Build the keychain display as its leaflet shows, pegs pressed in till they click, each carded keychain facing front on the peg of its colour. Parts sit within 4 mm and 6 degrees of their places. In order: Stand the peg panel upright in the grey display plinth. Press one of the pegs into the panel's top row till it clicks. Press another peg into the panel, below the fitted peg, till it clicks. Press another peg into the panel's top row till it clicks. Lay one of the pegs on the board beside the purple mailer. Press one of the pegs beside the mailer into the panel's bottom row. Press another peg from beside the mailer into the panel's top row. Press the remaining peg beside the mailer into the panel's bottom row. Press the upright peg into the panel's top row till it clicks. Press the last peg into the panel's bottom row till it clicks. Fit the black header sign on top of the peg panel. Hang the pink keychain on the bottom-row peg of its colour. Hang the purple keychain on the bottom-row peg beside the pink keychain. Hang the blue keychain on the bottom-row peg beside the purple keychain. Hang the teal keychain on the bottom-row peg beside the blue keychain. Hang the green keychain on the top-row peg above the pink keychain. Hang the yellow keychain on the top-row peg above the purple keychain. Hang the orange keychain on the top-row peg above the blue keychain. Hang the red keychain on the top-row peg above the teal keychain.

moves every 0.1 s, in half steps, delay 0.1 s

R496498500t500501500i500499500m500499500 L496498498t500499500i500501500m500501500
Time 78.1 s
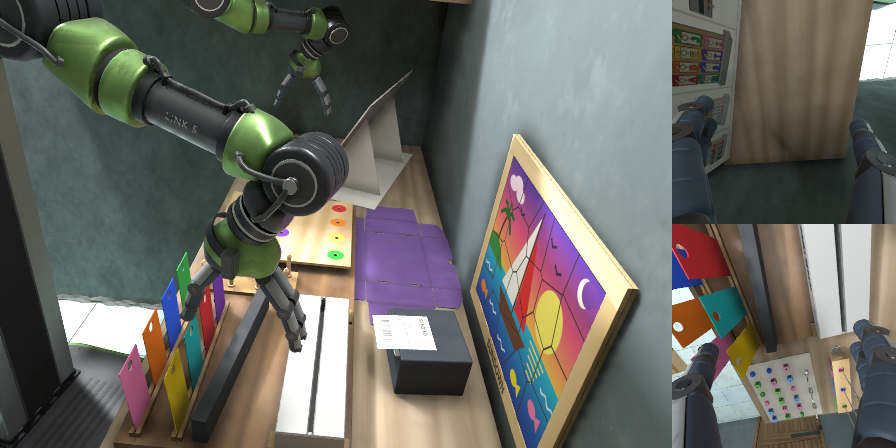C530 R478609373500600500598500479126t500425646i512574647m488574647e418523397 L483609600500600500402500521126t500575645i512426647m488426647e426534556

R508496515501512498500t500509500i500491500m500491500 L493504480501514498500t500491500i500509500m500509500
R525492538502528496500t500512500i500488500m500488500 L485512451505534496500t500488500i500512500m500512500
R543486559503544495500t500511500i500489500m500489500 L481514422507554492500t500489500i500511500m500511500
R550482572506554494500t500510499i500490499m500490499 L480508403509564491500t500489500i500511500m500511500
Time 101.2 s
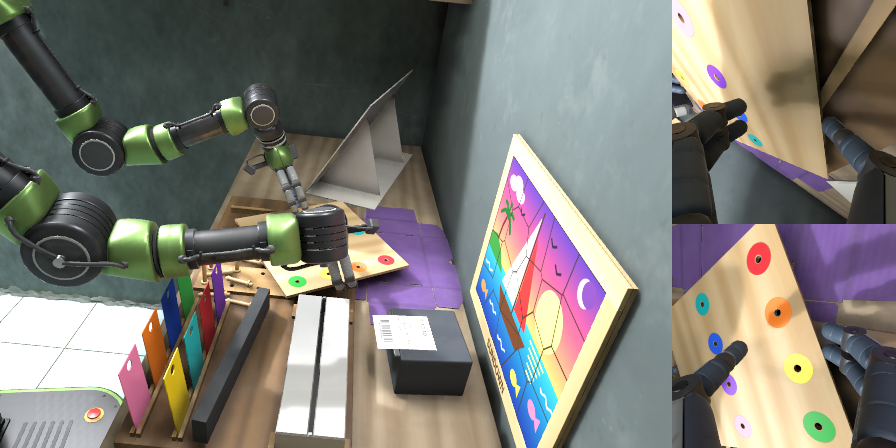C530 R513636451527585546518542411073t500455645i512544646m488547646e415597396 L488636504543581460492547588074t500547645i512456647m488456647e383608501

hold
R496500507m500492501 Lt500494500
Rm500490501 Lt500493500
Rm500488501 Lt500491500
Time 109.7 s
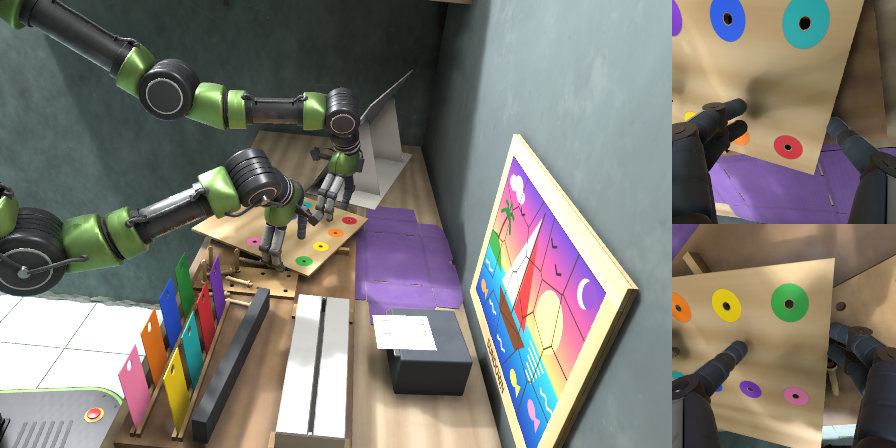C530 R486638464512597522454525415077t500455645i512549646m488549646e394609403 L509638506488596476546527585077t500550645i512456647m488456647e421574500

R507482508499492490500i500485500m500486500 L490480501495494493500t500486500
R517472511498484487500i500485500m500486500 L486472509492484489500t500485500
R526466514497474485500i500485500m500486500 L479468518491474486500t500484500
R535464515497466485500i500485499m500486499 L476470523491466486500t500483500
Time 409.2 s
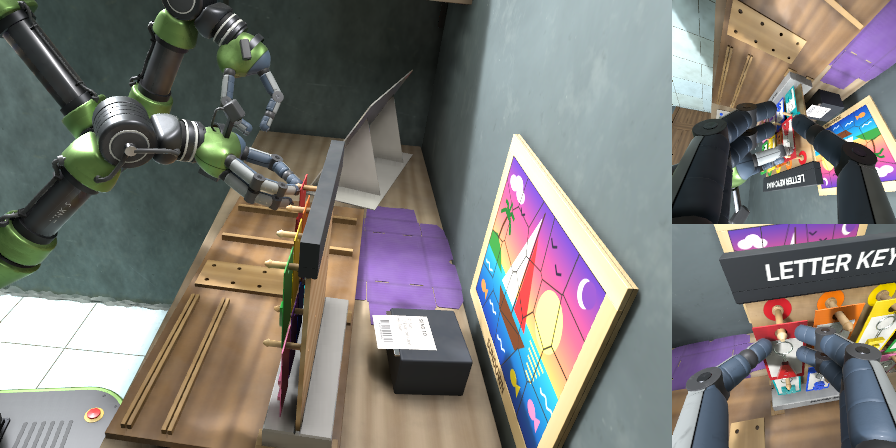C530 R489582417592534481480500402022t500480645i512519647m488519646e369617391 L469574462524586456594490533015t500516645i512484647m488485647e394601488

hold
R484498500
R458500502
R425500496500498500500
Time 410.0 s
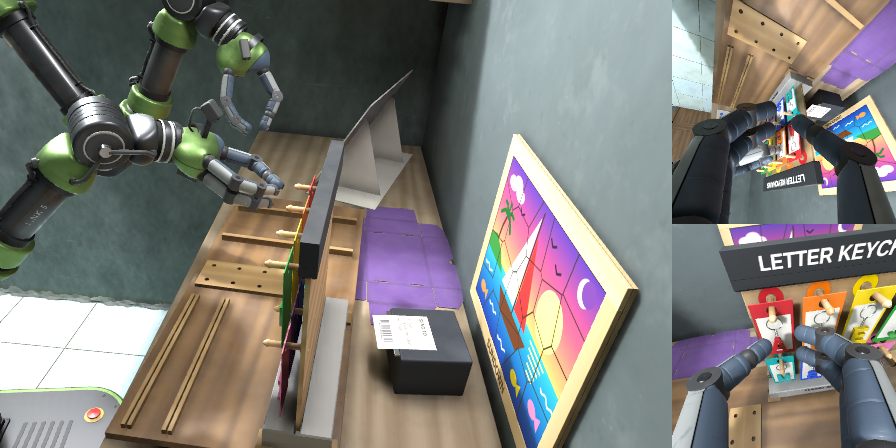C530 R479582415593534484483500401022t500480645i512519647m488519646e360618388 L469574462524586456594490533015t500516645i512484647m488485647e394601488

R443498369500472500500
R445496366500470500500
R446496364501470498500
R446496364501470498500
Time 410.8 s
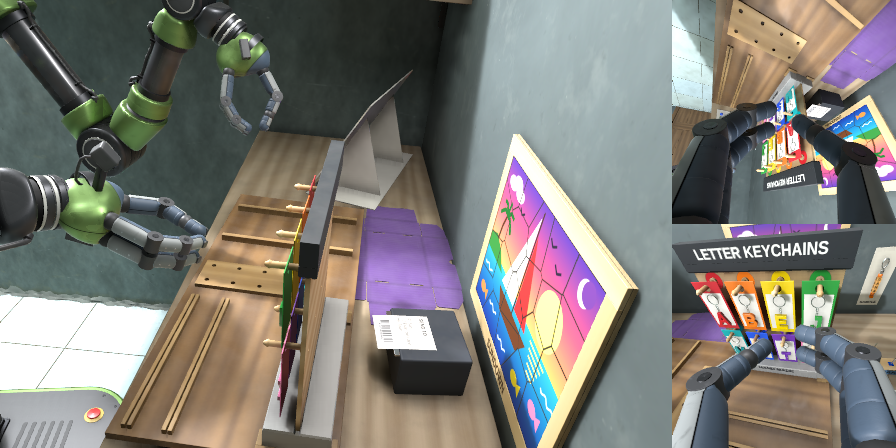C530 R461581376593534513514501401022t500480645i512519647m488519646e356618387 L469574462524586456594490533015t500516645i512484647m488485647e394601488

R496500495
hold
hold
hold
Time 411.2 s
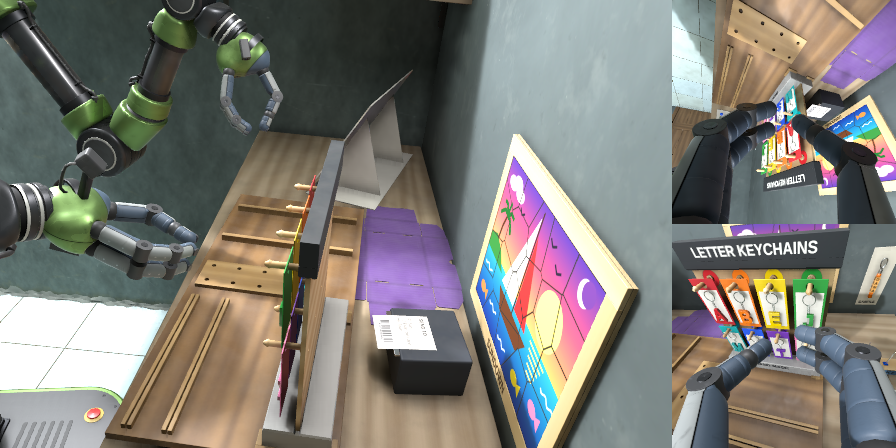C530 R460581373593534515515500401022t500480645i512519647m488519646e357618386 L469574462524586456594490533015t500516645i512484647m488485647e394601488

hold
hold
hold
hold
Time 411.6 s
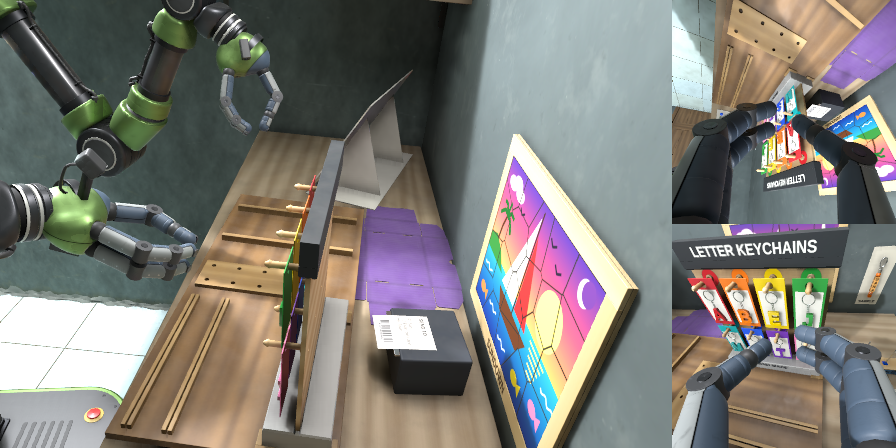C530 R460582373593534514515500401022t500480645i512519647m488519646e357618386 L469574462524586456594490533015t500516645i512484647m488485647e394601488

hold
hold
hold
hold
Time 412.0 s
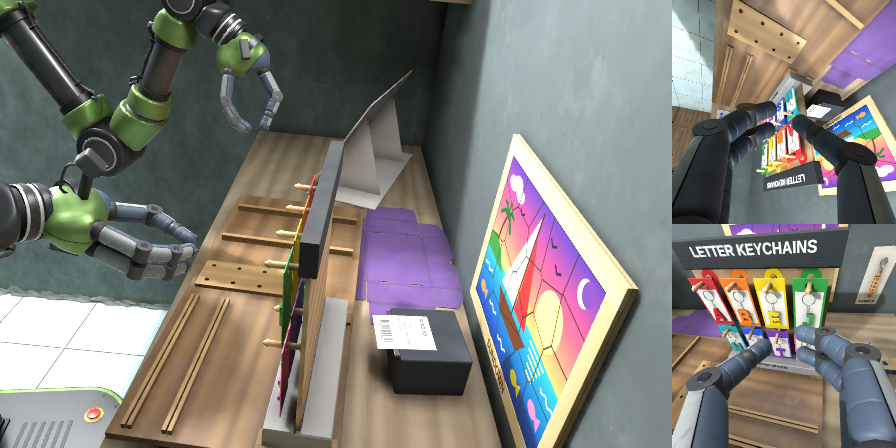C530 R460582373593534514515500401022t500480645i512519647m488519646e357618386 L469574462524586456594490533015t500516645i512484647m488485647e394601488

done
